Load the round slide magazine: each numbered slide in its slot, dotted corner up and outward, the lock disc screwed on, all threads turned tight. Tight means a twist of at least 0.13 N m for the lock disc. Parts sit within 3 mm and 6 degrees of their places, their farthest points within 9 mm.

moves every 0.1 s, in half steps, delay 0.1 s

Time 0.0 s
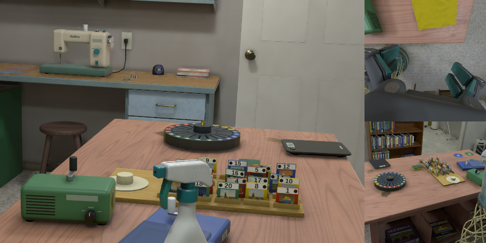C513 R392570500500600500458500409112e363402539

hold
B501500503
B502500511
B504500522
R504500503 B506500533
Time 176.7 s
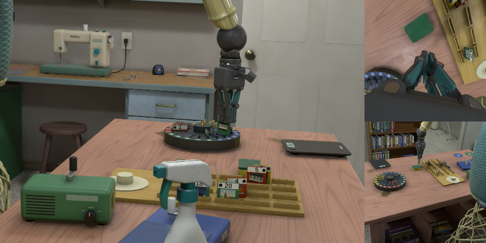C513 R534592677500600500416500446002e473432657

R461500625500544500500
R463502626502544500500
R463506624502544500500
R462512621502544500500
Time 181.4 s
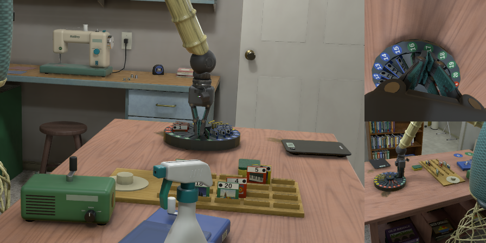C513 R518617729500600500401500515002e463458696

R500506500
hold
hold
R500500500
hold
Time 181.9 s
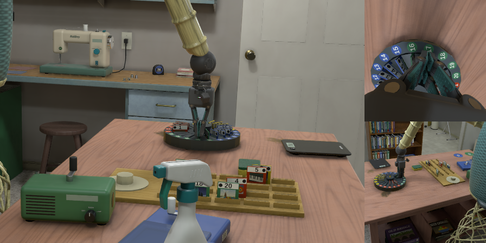C513 R518617729500600500401500515002e463458696

hold
hold
R500500500500500500510
R500500500500500500503
R500496500
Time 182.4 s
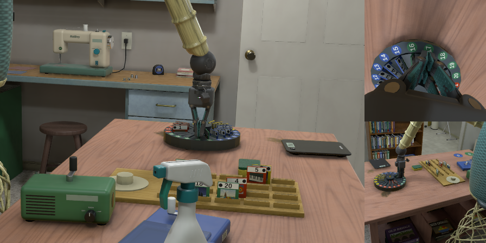C513 R518617729499600500401499515013e463458696

R498484500
R499468492500498498500
R507448473500492498500
R513442443500482500500
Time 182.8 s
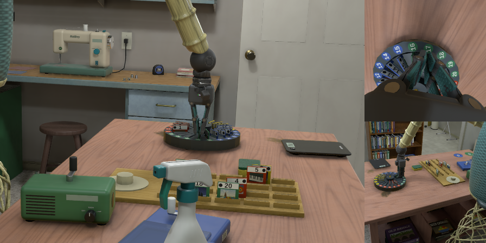C513 R519613728501600500401500514008e462452694

R523452409500466502500
R527470385498454502500
R531484375498450500500e552468391
R531490375500448500500e554478383
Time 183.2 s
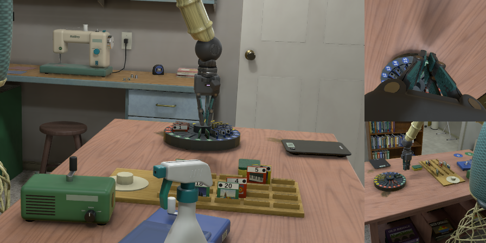C513 R524603707500600500401500486008e470442674

R529496371500448502500e548486382
R529498371500448502500e541490385
R531498373498448500500e538494383
R529498373498448500500e532498380
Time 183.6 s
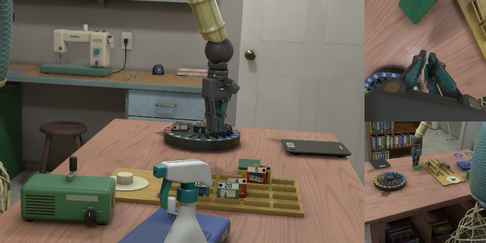C513 R531602679500600500414500448008e480439648

R529500371500450500500
R531500371500450500500
R529500371498448500500
R529500373498448500500
